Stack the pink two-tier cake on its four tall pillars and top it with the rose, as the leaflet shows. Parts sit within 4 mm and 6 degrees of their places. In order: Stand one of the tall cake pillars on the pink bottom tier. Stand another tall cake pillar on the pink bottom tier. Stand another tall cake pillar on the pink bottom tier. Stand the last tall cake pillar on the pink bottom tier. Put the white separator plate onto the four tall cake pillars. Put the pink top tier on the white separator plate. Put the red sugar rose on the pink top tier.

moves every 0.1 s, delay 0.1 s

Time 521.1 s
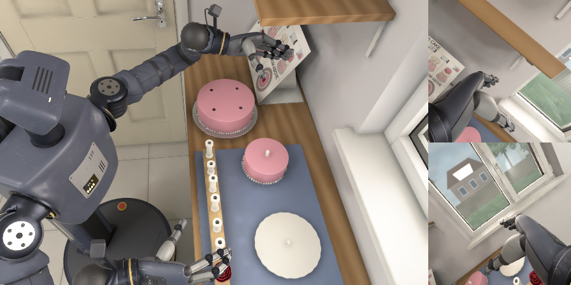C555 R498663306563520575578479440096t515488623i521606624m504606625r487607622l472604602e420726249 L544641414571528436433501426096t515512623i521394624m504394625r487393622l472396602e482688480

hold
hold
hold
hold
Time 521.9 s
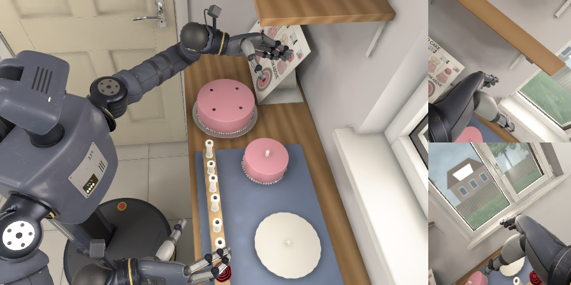C555 R499663305563520575578479440096t515488623i521606624m504606625r487607622l472604602e420726249 L544643413570530435431503427096t515512623i521394624m504394625r487393622l472396602e482688480

L489525492515513504500e477495520
L485533491517516505500e471493522
L481539492518518506500e465492525
L475544493518521507500e459489525
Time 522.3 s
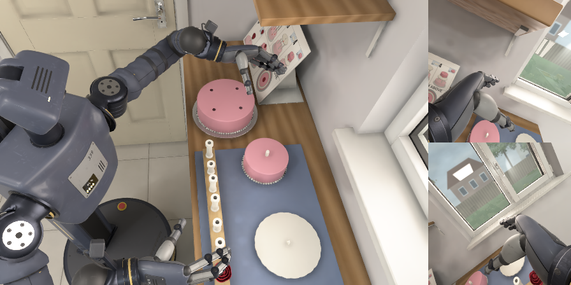C555 R498663306563520575578479440096t515488623i521606624m504606625r487607622l472604602e420726249 L538655409554548432418513444096t515512623i521394624m504394625r487393622l472396602e472686488

L469546495516522509500e454487524
L465545497512522509500e450483522
L462541499508520509500e448483518
L462535500504518508500
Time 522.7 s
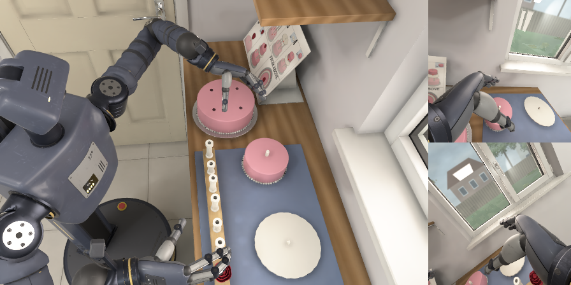C555 R498663306563520575578479440096t515488623i521606624m504606625r487607622l472604602e420726249 L524675407526568431404511475096t515512623i521394624m504394625r487393622l472396602e453680498

L464528501501515507500
L467521502498512506500
L472515503496509504500e456482502
L478510503495506503500e462483500
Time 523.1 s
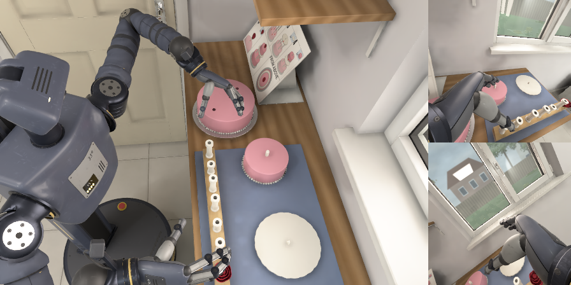C555 R498663306563520575578479440096t515488623i521606624m504606625r487607622l472604602e420726249 L508686408505569428400502495096t515512623i521394624m504394625r487393622l472396602e433674502

L484506503495503502500e473488497
L490502502496501501500e481493498
L495501502e487496500
L498501501499500500500
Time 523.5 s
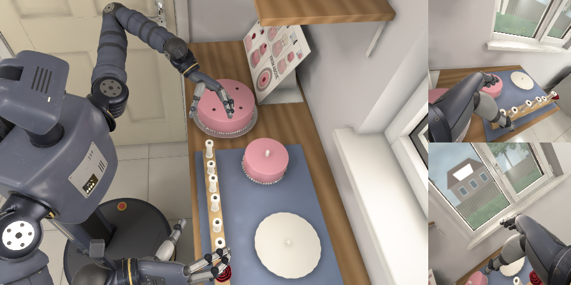C555 R498663306563520575578479440096t515488623i521606624m504606625r487607622l472604602e420726249 L502688409501565424400500499096t515512623i521394624m504394625r487393622l472396602e420668501

hold
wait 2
Lr500501500
Li501500500m501500500r500518501l500505503
Li502500500r501548490l503533506
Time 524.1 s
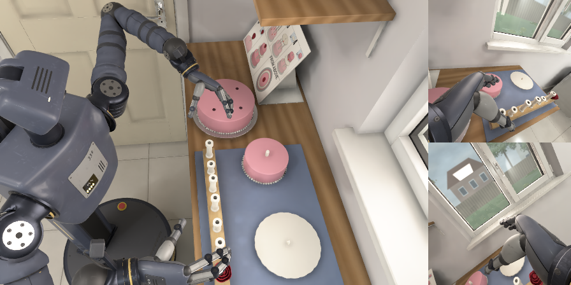C555 R498663306563520575578479440096t515488623i521606624m504606625r487607622l472604602e420726249 L502688409501564423400500499096t515512623i521394624m504394625r487394622l472396602e419668501

Li502500500m502500500r502562461l507560489
Lr502543450l507557460
Lr501516458l502529455
Lr501502481l500504472
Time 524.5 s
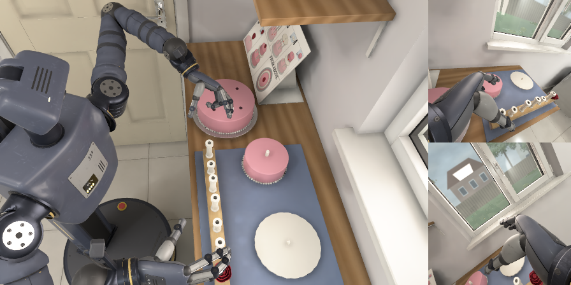C555 R498663306563520575578479440096t515488623i521606624m504606625r487607622l472604602e420726249 L502688409501564423400500499096t515512623i523394624m506394625r489459578l478462579e419668501

Ll500498489
L500501500500501500500t500497501i500506501m500503500r500500498
L501507500501505500500t500489501i500515501m500512500l501500497
L503516500501509500500t500488501i501514501m500512500r500500499
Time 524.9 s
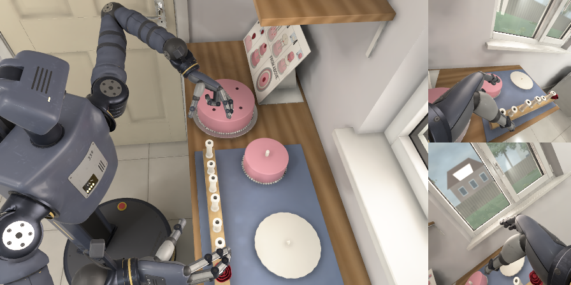C555 R498663306563520575578479440096t515488623i521606624m504606625r487607622l472604602e420726249 L502689409500564423400500500096t515511624i523399625m506396625r490460567l478461561e419668501

L506525500501513500500t500487500i501511500m500512500
L508531500502515500500t500489500i500511500m500512500
L508533499502515500500t500487500i500511500m500512500
L507532498502515499500t500486500i500511500m500512500
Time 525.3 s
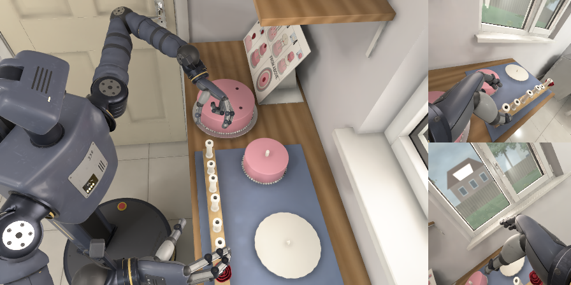C555 R498663306563521575578479440096t515488623i521606624m504606625r487607622l472604602e420726249 L504700409485566426402500520065t515494624i524416626m506413625r490460566l479461560e425672502

L504527497502515499500t500489500i500505500m500511500
L502522496502513500500t500497500i500505500m500505500
L501513497502508500500t500498500m500504500
hold
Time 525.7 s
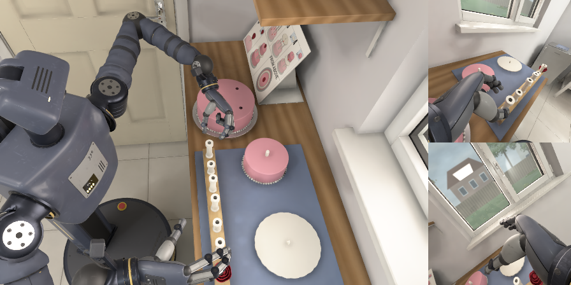C555 R499663306563521575578479440096t515488623i521606624m504606625r487607622l472604602e420726249 L505711408471568432408499539044t515483624i524425626m506424625r490460566l479461560e435677502

Lt501488498i499507499m500507498r500500498l500500498
Lt500498500i500502500m500501500r500500499l501500500
L499500500i500499500r500500501l500500501
L498505496r500500501l500500501
